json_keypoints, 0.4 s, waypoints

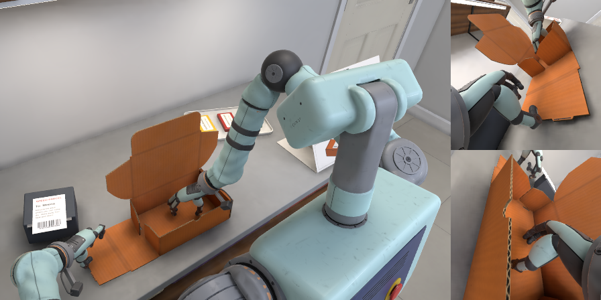R 461 -30 815, 9 -7 -99, 63 78 1, 50, tips 14 9 105, 18 73 106, 3 70 105. L 488 228 825, 19 -37 -91, -41 81 -42, 28, tips 16 -13 90, 13 -70 92, 5 -36 62. Base. Camera -118 450 1669, 54 -56 -63, -65 -75 10
{"right": {"points": [449.8, -21.8, 934.7, 438.6, -56.7, 815.3, 482.4, -2.7, 815.6], "thumb": [13.6, 9.2, 104.7], "index": [18.2, 72.5, 105.5], "middle": [3.3, 70.3, 105.2]}, "left": {"points": [465.2, 273.3, 933.8, 478.0, 247.9, 814.8, 497.6, 209.1, 834.8], "thumb": [16.1, -12.6, 90.0], "index": [12.8, -69.8, 91.7], "middle": [5.3, -36.4, 62.3]}, "base": [0.0, 0.0, 0.000]}

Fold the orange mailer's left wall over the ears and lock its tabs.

{"right": {"points": [450.7, -20.0, 925.0, 437.5, -58.1, 806.2, 483.5, -0.8, 805.4], "thumb": [15.2, 8.9, 104.3], "index": [19.9, 80.5, 104.7], "middle": [3.3, 70.8, 105.1]}, "left": {"points": [468.9, 277.7, 930.6, 479.3, 257.5, 810.0, 500.6, 215.4, 829.7], "thumb": [13.0, -9.3, 90.7], "index": [12.7, -70.0, 91.7], "middle": [5.4, -36.4, 62.1]}, "base": [0.0, 0.1, 0.000]}
